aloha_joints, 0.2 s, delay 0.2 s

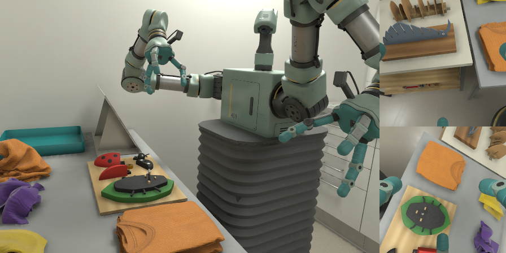R joints 91 24 -40 115 -119 117 -116, 406 -3 361, 15 64 -75, 98 -17 6, 103, tips 0 -63 147, 50 29 147, -50 29 147. L joints 150 13 94 135 -63 -97 -10, 309 498 269, 79 -2 -62, 18 -95 26, 142, tips 0 82 147, 71 -41 147, -71 -41 147. Torso joints 288. Base. Camera 761 832 444, -46 -85 -24, -88 47 3
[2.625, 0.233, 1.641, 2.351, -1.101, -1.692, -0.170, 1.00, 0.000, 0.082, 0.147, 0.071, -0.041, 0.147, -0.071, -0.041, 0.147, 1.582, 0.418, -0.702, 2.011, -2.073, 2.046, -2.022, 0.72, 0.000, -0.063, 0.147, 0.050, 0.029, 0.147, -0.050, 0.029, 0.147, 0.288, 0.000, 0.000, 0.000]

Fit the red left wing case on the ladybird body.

[2.624, 0.234, 1.642, 2.350, -1.100, -1.692, -0.170, 1.00, 0.000, 0.082, 0.147, 0.071, -0.041, 0.147, -0.071, -0.041, 0.147, 1.575, 0.700, -0.918, 2.127, -2.148, 2.139, -2.199, 0.56, 0.000, -0.050, 0.147, 0.040, 0.023, 0.147, -0.040, 0.023, 0.147, 0.288, 0.000, 0.000, 0.000]
